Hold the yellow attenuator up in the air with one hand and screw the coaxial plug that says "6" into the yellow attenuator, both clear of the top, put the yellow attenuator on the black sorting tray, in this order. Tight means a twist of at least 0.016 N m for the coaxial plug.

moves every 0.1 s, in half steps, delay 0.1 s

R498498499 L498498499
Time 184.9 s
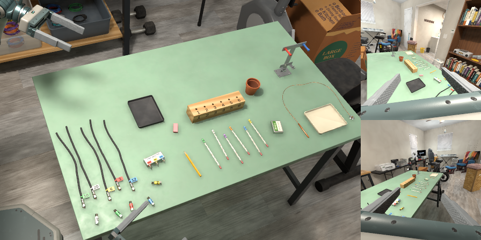C552 R514748354556524579577521440128e436794261 L433735508594527478486473405128e331791528

R498502510495492496500 L516500498
R495510526487480490500 L543502497
R494516543480468485500 L574508485
R494520554475460482500 L598518462
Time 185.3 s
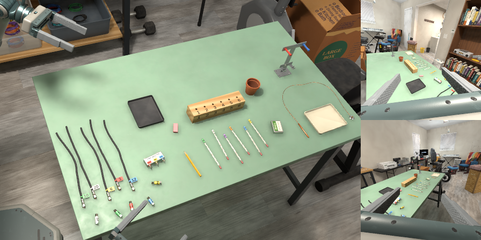C552 R514749357550527582582515445128e438793261 L439736507594528478486472405128e332790529

R492522558474456480500 L602528431502502501500
R492522558474454480500 L597538405505506502500
R491524555474454480500 L580544382512516507500
R492524553474454480500 L564550371520526513500
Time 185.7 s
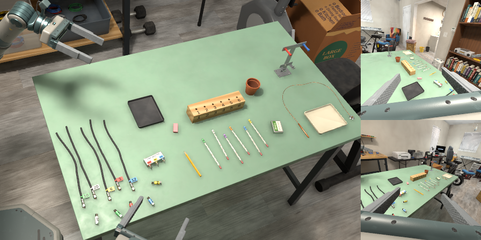C552 R513753366533534588594499465128e445789265 L455741495592530476484474405128e340783534

R490524552474456480500 L549554369525534518500
R492522549475460482500 L537554372529538519500
R493522545477462483500 L527556379528538521500e614458513
R493524545475460482500 L523558373530542522500e652496486
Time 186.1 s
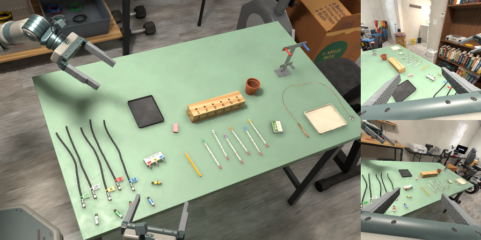C552 R512757374517544588598486489128e454784272 L462750476584543466469485406128e352771540

R494526548474458480460 L520562365531544524460e678516467
R493528550474456480460 L520564356534546526460
R493528550474456480460 L515566356535546524460
R492528549472456479467 L511566356535548524468
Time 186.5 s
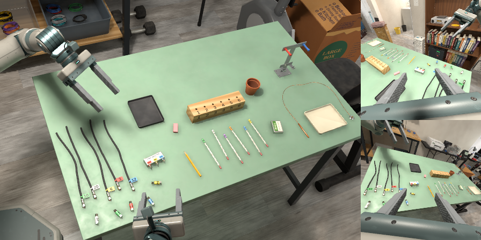C552 R511762382502555584596476514078e462779281 L466760455567560457449495414071e380774535

R492530547472456479500 L508568359535548524500
R494530548472454479500 L505572360534546526500
R495532546472454479500 L502574361536546527500
R497532547472454479500 L501578365536546527500
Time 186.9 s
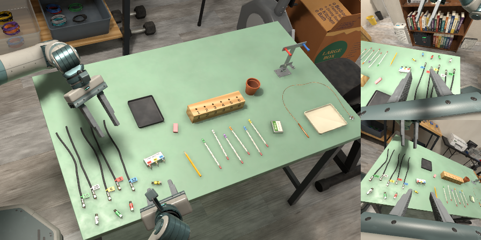C552 R511767390489567573586469541055e470772292 L468772433547576455429502429055e406774521

R496532544472456479500 L498580370535546524500
R496532544472456479500 L497582378533544523500e612476401
R498532543472456479500e535440570 L494584390532542523500e596474407
R498532543472456479500e533434565 L495582408529536519500
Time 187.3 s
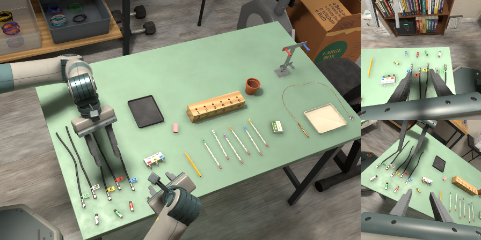C552 R511773397481579559569468565055e476765303 L468785413525589462414502449055e426771505

R500532539472458479500e530424555 L493578427521530516500
R500530535476462481500e524438554 L495570447513518510500
R500524529479468484500e519450552 L497558468507510505500
R498516519487478490500 L496540483
